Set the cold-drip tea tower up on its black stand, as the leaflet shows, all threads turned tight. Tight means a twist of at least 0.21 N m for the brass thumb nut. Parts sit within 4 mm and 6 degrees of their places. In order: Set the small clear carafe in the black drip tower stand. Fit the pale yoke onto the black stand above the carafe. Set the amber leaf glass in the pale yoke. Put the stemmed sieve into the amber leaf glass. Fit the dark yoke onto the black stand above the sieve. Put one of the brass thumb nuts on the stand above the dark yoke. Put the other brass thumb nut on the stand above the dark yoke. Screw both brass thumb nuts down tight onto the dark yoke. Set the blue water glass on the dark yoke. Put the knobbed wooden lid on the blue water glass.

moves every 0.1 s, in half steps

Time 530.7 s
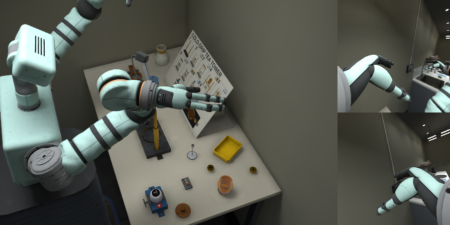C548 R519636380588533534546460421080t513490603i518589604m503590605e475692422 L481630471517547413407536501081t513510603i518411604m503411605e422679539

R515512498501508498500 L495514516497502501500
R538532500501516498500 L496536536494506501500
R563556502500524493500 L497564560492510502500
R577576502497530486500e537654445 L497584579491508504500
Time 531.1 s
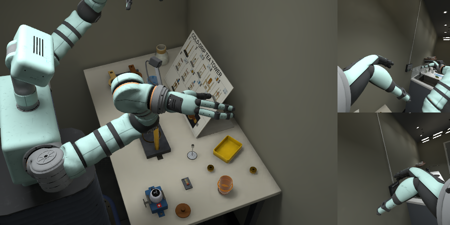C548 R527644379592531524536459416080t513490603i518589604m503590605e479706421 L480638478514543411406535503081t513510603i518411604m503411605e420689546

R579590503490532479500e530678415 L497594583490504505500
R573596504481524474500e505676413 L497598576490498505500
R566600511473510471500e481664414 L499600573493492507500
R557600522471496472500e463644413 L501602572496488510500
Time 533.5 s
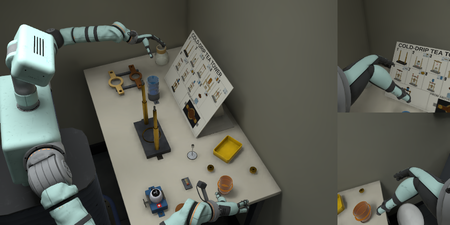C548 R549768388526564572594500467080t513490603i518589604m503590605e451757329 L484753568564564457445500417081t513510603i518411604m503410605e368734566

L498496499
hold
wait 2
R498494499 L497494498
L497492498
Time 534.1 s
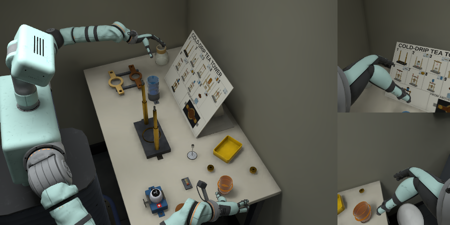C548 R549767388526564572594500467080t513490603i518589604m503590605e451757329 L484753568564564458445500417081t513510603i518411604m503410605e368734566

L497494498
hold
hold
L494506510500498500500t500499500i500501500m500502500
L488518526500496500500m500501500
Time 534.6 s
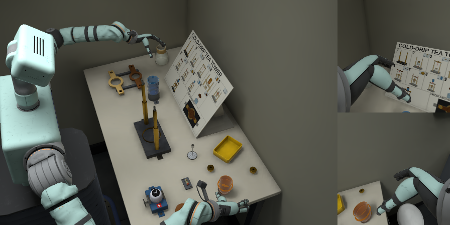C548 R549767388526564572594500467080t513490603i518589604m503590605e451757329 L483754569564564458445500416081t513510603i518411604m503411605e368734566

L480534546500492500500t500488503i500508502m500505501
L474548564500488500500t500497501i500503501m500502500
L466558571498482499500m500503500
L465564570499474497500
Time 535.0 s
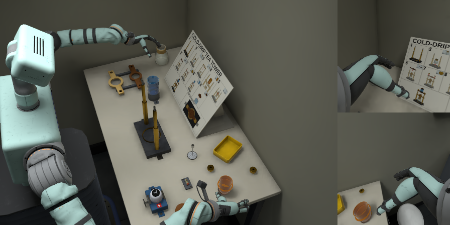C548 R549767388526564572594500467080t513490603i518589604m503590605e451757329 L478764582568563463453499412077t513505605i518416606m503414605e364738565

L465562566501468498500
L470556562501466498500
L479546555499464497500
L487534546499462497500
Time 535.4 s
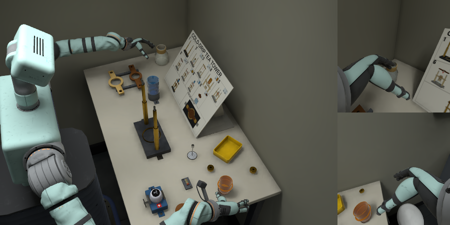C548 R549767388526564572594500467080t513490603i518589604m503590605e451757329 L472777596576562481476499403078t513506605i518415605m503415605e362749561

L497522538501462498500
L503514535502462497500
L508508531502460497500
L512506529501462498500
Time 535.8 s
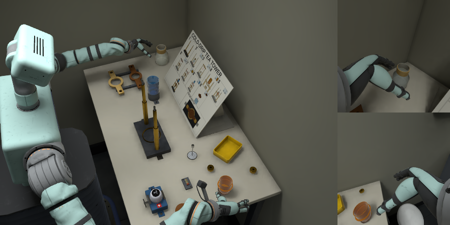C548 R549767388526564572594500467080t513490603i518589604m503590605e451757329 L472781605579561503504500400078t513506605i518415605m503415605e369761554

L516502527501462498500
L515500524502462497500
L513498520502466497500
L511498516501474498500
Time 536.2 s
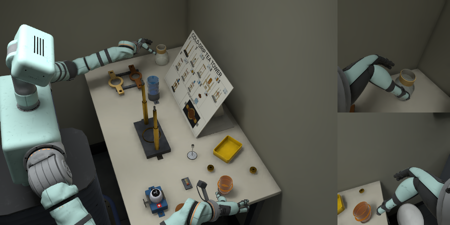C548 R549767388526564572594500467080t513490603i518589604m503590605e451757329 L475783612577560524530500405078t513506605i518415605m503415605e381767549

L507498512501482498500
L503496507501488498500
L501496503
L499496502500498500500
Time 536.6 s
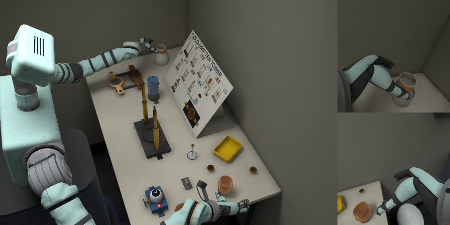C548 R549767388526564572594500467080t513490603i518589604m503590605e451757329 L477783614574559531538500408078t513506605i518415605m503415605e386767547

hold
L498496499
L501498498t500498500i500502500m500502500
L508504503t500495500i500505500m500505500
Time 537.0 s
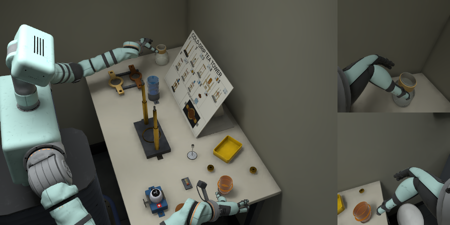C548 R549767388526564572594500467080t513490603i518589604m503590605e451757329 L477783614574559531539500408078t513506605i518416606m503415605e387767547

L516510505
L523514508t500496500i500504500m500505500
L529518511t500496500i500504500m500505500
L528516508t500496500i500504500m500505500
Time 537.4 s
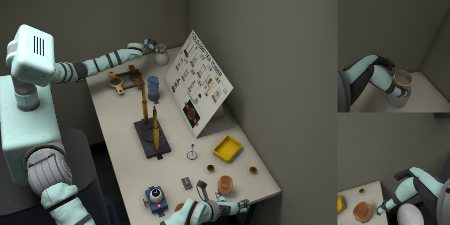C548 R549767388526564572594500467080t513490603i518589604m503590605e451757329 L482787616574559531539500408066t513500605i518422606m504422605e393765546

L525514506t500496500i500504500m500505500
L516510505t500496500i500504500m500505500
L507504504t500496500i500504500m500505500
L502500501t500496500i500504500m500505500
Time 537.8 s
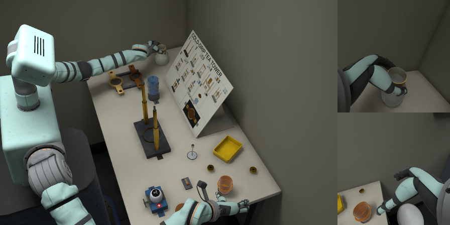C548 R549767388526564572594500467080t513490603i518589604m503590605e451757329 L486790617574559531539500408057t513496605i518426606m504427605e398763546

Lt500496500i500504500m500505500
L498496499t500496500i500504500m500505500
Lt500496500i500504500m500505500
Lt500501500i500504500m500500499
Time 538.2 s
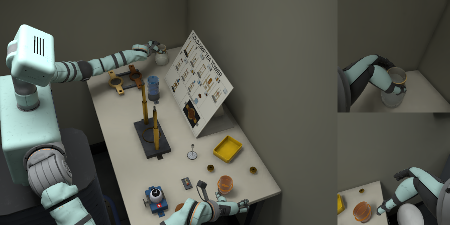C548 R549767388526564572594500467080t513490603i518589604m503590605e451757329 L487790618574559531539500408048t513492605i518431606m504432606e398763546

Li500505500m500499500
Li500505500
Lt500490499i500505499m500504499
Lt501478497i500511498m500508498
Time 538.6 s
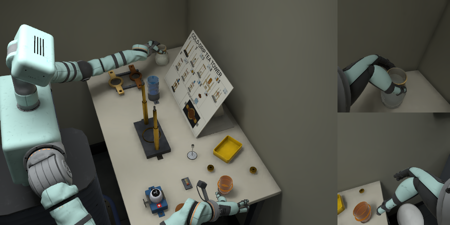C548 R549767388526564572594500467080t513490603i518589604m503590605e451757329 L487790617574559531539500408046t513492604i518434605m504433605e398763546

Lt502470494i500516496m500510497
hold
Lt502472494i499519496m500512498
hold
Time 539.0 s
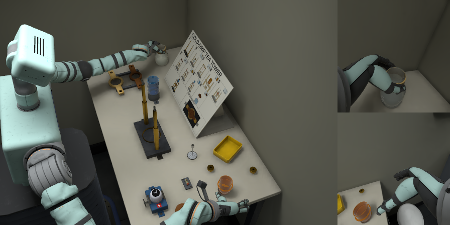C548 R549767388526564572594500467080t513490603i518589604m503590605e451757329 L487790617574559531539500408043t513490604i518435605m503433605e398763546

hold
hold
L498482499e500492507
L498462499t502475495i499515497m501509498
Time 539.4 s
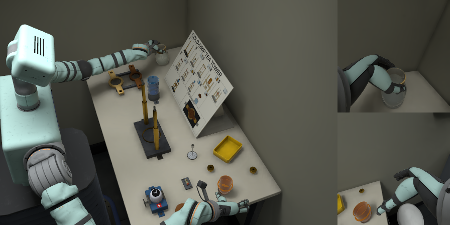C548 R549767388526564572594500467080t513490603i518589604m503590605e451757329 L487788617574559531539500408043t513490604i518436605m503434605e398763546

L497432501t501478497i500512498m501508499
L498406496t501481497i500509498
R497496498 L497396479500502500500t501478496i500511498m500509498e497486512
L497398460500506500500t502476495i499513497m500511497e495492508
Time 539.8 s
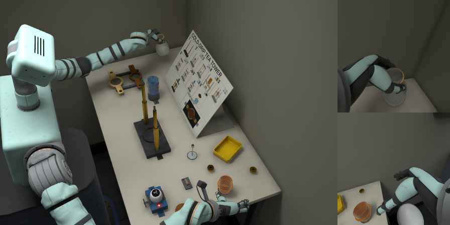C548 R549767388526564572594500467080t513490603i518589604m503590605e451757329 L486769614575559531538500407041t513489604i518438605m503434605e397760549

L496414436500510500500t502473494i499515496m500512497e494504498
L497430415501514498500e493516488
L497446404501516498500e495522482
L498456399500516500500e501524479
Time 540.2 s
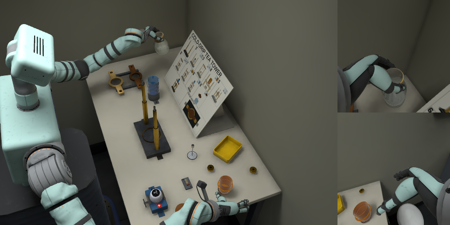C548 R549767387526564572594500467080t513490603i518589604m503590605e451756329 L486756599577559524529501404040t513489604i518438605m503434605e395763547

L500464396498518499500e506524475
L501470394498518499500e511524471
L504472393500518500500e517522470
L505476392500518500500e522520466
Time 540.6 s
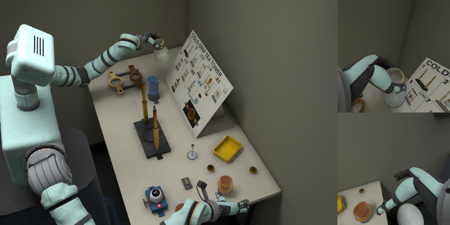C548 R549767387526564572594500467080t513490603i518589604m503590605e451756329 L487749573580559513515501401040t513489604i518438605m503434605e396769541

L508478391499518502500e525518464
L509480392499520502500e529516462
L512482392498520499500e531516458
L515484391498520499500e532512457
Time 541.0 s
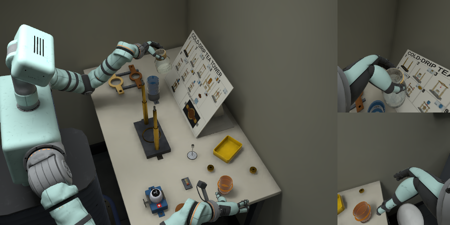C548 R549767387526564572594500467080t513490603i518589604m503590605e451756329 L490745549581559502502500400040t513489604i518438605m503434605e402773533

L514486393498520499500e533510455
L516486394500520500500e533508455
L516488394500520500500e533504455
L516488394498520499500e531502456
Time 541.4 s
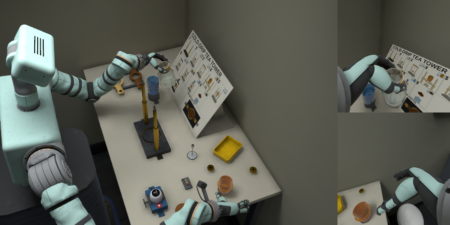C548 R549767387526564572594500467080t513490603i518589604m503590605e451756329 L493743528580559491489501401040t513489604i518438605m503434605e409775523

L515492395498518499500e529502454
L510498395500518500500e525502454
L506506394500518500500e515504455
L499516397498516499500e506508457
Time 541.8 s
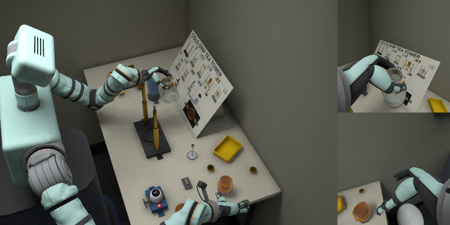C548 R549767387526564572594500467080t513490603i518589604m503590605e451756329 L497743504579559481476501403040t513489604i518438605m503434605e415775512

L484532407497510501500e489518462
L469550419e472528470
L452568448500498500500
L441582477500492500500
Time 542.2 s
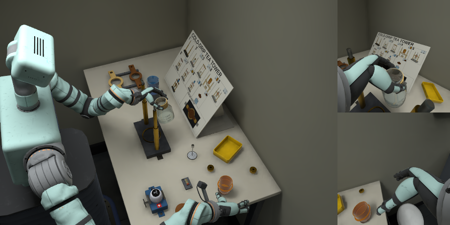C548 R549767387526564573594500467080t513490603i518589604m503590605e451756329 L491754486578559478473500404040t513489604i518438605m503434605e408782506

L437586495500488500500e420538511
L440586502500486500500e423530517
L450578504499488502500e435520516
L466566502499492502500
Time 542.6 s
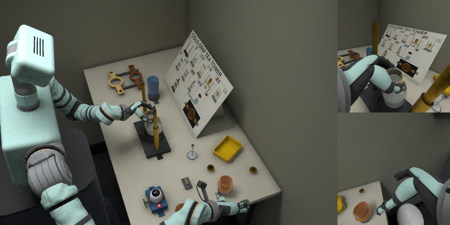C548 R549767387526564572594500467080t513490603i518589604m503590605e451757329 L478775486580559486483500402040t513489604i518438605m503434605e391788508

L480546502
L492528502
hold
L498500503
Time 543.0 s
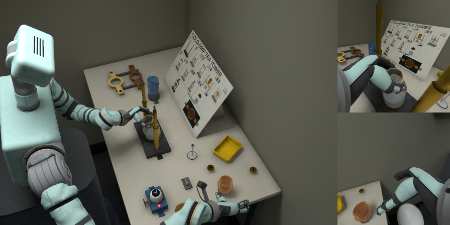C548 R549767387526564572594500467080t513490603i518589604m503590605e451756329 L477781486580559487483500401040t513489604i518438605m503434605e386789510

hold
hold
hold
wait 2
L499498502
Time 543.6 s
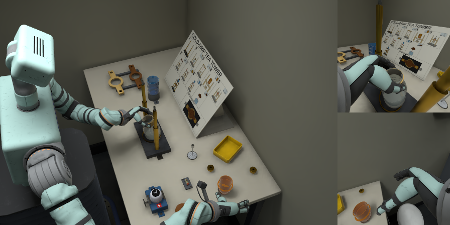C548 R549767387526564572594500467080t513490603i518589604m503590605e451757329 L477781486580559487483500401040t513489604i518438605m503434605e386789510

hold
hold
hold
L502494501
L507494500501500503500
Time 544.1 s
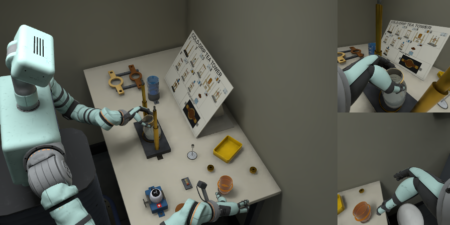C548 R549767387526564572594500467080t513490603i518589604m503590605e451757329 L477781486580559487483500401040t513489604i518438605m503434605e387789510

L507496500
L504496500
hold
hold
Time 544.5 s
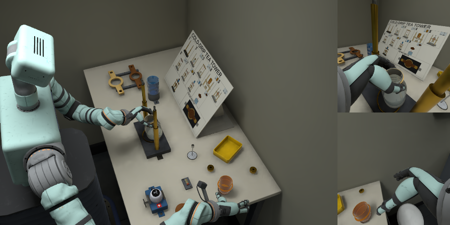C548 R549767387526564572594500467080t513490603i518589604m503590605e451757329 L479781486579560487483500401040t513489604i518438605m503434605e388789509

L497496501
hold
hold
L497498501499500502500
L496500500498500503500
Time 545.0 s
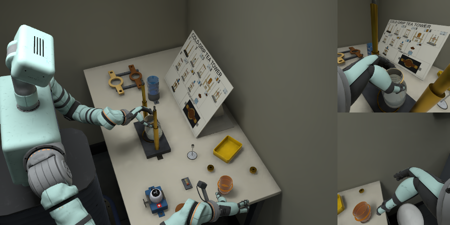C548 R549767387526564572594500467080t513490603i518589604m503590605e451757329 L479781486579560487483500401040t513489604i518438605m503434605e388789509

L496506500
L497510501
L498510503
L497506501
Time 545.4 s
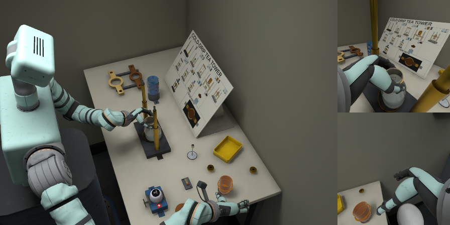C548 R549767387526564572594500467080t513490603i518589604m503590605e451756329 L478783486578561486483499401040t513489604i518438605m503434605e387789509

L497502501
hold
hold
L499492502503500507500
L500486500506500513500
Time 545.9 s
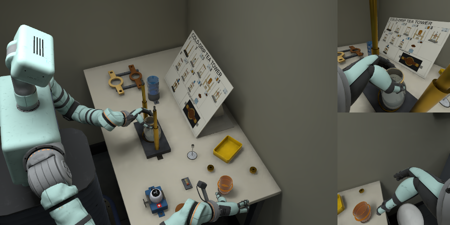C548 R549767387526564572594500467080t513490603i518589604m503590605e451757329 L478783486577563487483500401040t513489604i518438605m503434605e388789508

L500484500505500515500t500473494i499514497m501512497
L497486501504500512500
L497490501
L497494501502500501500
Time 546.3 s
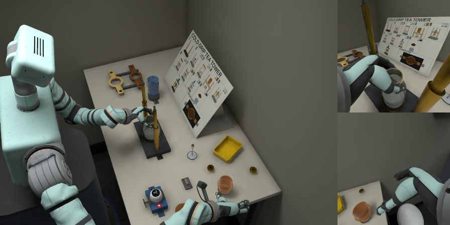C548 R549767387526564573594500467080t513490603i518589604m503590605e451757329 L479781486571570489483501401040t512489604i517438605m503434605e390790504

hold
hold
L499496502501500503500
L499496502498500506500
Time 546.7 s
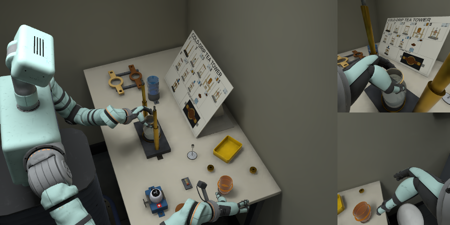C548 R549767387526564572594500467080t513490603i518589604m503590605e451757329 L479781486571570489483502401040t512489604i517438605m503434605e391790503

L500498500497500508500
L499500502500500507500
L499504502
L497510501
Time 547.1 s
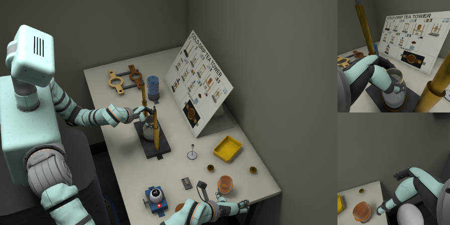C548 R549767387526564572594500467080t513490603i518589604m503590605e451757329 L479782486567574489483501401040t512489604i517438605m503434605e391790501

L497510501
L496506502t503473494m501512496
L496502502
hold
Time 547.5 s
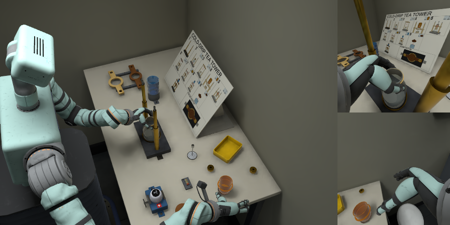C548 R549767387526564572594500467080t513490603i518589604m503590605e451756329 L479784486567573489483501401040t512489604i517438605m504434605e390790502

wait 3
L499498502t501486498i500507499m500506499
Lt499500500i500501500m500501500
Lt500501500i500499500m500499500
Lt500501500i500498500m500498500
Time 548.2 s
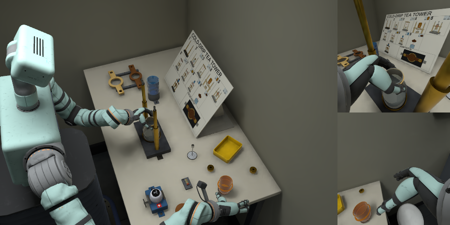C548 R549767387526564572594500467080t513490603i518589604m503590605e451757329 L479784486567573489483501401044t512492604i518438605m504434605e390790502

Lt500501500i500498500m500498500
Lt500502500i500497500m500497500
L497498501t500507500i500490500m500492500
Lt500511500i500485500m500487500
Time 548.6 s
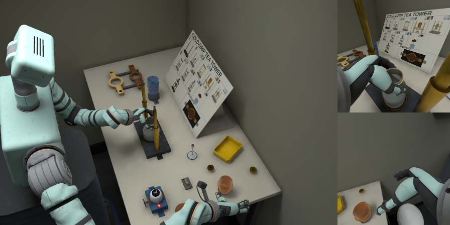C548 R549767387526564572594500467080t513490603i518589604m503590605e451757329 L479784486567574489483500401050t513494605i518433605m504430605e390790502

Lt500514499i500482500m500483500
Lt500513498i500486499m500485500
Li500490499
hold
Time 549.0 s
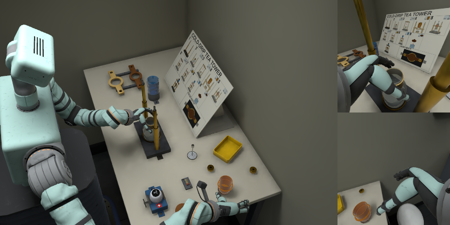C548 R549767387526564572594500467080t513490603i518589604m503590605e451757329 L479784486567574489483501401081t513509603i518414605m504411605e390790502

Lt500502500
Li500499500
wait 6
L497496501
hold
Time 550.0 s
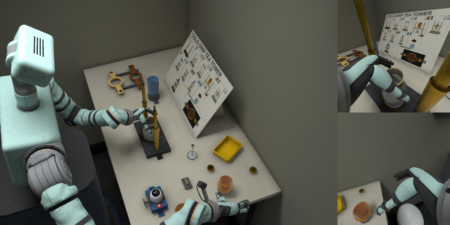C548 R549767387526564572594500467080t513490603i518589604m503590605e451757329 L479784486567574489483501401081t512511603i518411604m504410605e390790502

L499496502
L499496502
L496488500
L489476498
L471478498502506504500e492502497
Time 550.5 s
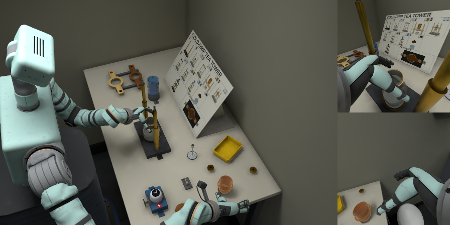C548 R549767387526564572594500467080t513490603i518589604m503590605e451757329 L478782486567574489483500401081t512511603i518411604m504411605e391790500

L443490499505516510500e467506515
L425510507509522513500e444508533
L417534511511526516500m499497499e430504555
L426544519513530517500
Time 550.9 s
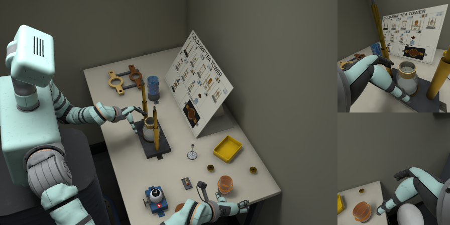C548 R549767387526564573594500467080t513490603i518589604m503590605e451756329 L464785486558580484468504405081t512511603i518411604m504410605e380791507

L441536533513532517500
L456520550511532516500m500501500
L467506567511532516500m500501500e462450611
L474496578512534515500e468430622
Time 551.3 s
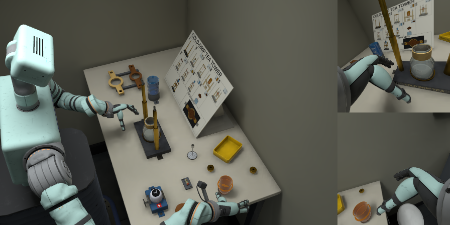C548 R549767387526564573594500467080t513490603i518589604m503590605e451756329 L453791496543588479445507417081t512511603i518411604m503410605e368784529

L480488587512534515500e468410622
L487482594512532515500e467392614
L493476600511532512500e465374603
L494472603512532510500e460366586
